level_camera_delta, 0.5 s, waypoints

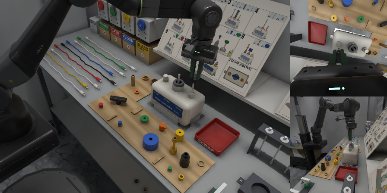R 187 505 720, 0 100 0, -87 -1 50, 12. Base. Camera 1510, 1 65 76, 100 -1 0

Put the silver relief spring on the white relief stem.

R499519502500500500496 B500500500
